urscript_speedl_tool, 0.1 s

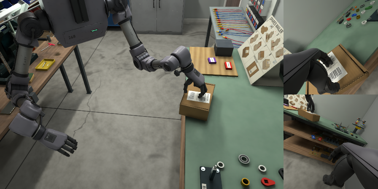R -381 787 544, 16 96 21, 94 -8 -33, 46, tips 15 17 124, 23 77 126, 5 78 125, -14 78 121, -34 78 110. L 232 727 799, -9 100 4, -92 -10 38, 58, tips 15 -10 124, 24 -83 125, 5 -84 125, -11 -40 66, -27 -37 59. Base. Camera 1660, -4 67 74, 100 5 0

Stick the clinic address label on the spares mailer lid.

speedl(in_tool([0.000, 0.000, 0.000, 0.00, 0.00, 0.00]), a=5) # right
rq_move(134) # right
set_thumb([0.000, 0.000, 0.000]) # right
set_index([0.000, 0.000, 0.000]) # right
set_middle([0.000, 0.000, 0.000]) # right
set_ring([0.000, 0.000, 0.000]) # right
set_little([0.000, 0.000, 0.000]) # right
speedl(in_tool([0.000, 0.000, 0.000, 0.00, 0.00, 0.00]), a=5) # left
rq_move(100) # left
set_thumb([0.000, 0.000, 0.000]) # left
set_index([0.000, 0.000, 0.000]) # left
set_middle([0.000, 0.000, 0.000]) # left
set_ring([0.000, 0.000, 0.000]) # left
set_little([0.000, 0.000, 0.000]) # left
set_base([0.000, 0.000, 0.00])
